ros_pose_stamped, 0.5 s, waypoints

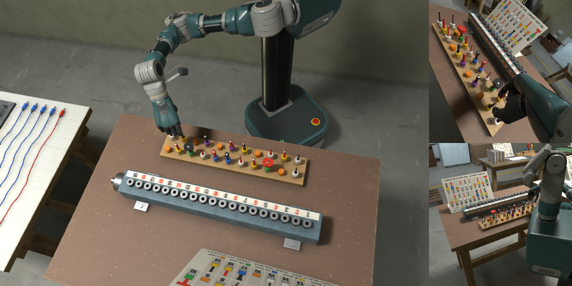R 163 -600 901, 2 8 -100, 96 -27 0, 15, tips 15 26 124, 15 68 126, 6 44 75, -10 40 66, -22 39 59. Base. Camera 808 -673 1874, -47 13 -87, 49 86 -13
pose: {position: {x: 0.1633, y: -0.5998, z: 0.9011}, orientation: {x: -0.795, y: -0.605, z: -0.033, w: 0.027}}
gripper: {position: 0.0148}
thumb: {thumb_x: 0.0147, thumb_y: 0.0261, thumb_z: 0.1245}
index: {index_x: 0.0153, index_y: 0.0679, index_z: 0.1256}
middle: {middle_x: 0.0061, middle_y: 0.0438, middle_z: 0.0745}
ring: {ring_x: -0.0097, ring_y: 0.0401, ring_z: 0.0658}
little: {little_x: -0.0216, little_y: 0.0391, little_z: 0.0595}
base: {forward: 0.0000, left: 0.0000, turn_left: 0.000}

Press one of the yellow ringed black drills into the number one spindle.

pose: {position: {x: 0.1623, y: -0.6000, z: 0.8364}, orientation: {x: -0.795, y: -0.605, z: -0.034, w: 0.031}}
gripper: {position: 0.0147}
thumb: {thumb_x: 0.0144, thumb_y: 0.0258, thumb_z: 0.1250}
index: {index_x: 0.0149, index_y: 0.0676, index_z: 0.1258}
middle: {middle_x: 0.0061, middle_y: 0.0437, middle_z: 0.0745}
ring: {ring_x: -0.0102, ring_y: 0.0402, ring_z: 0.0658}
little: {little_x: -0.0213, little_y: 0.0391, little_z: 0.0599}
base: {forward: 0.0001, left: 0.0000, turn_left: 0.000}
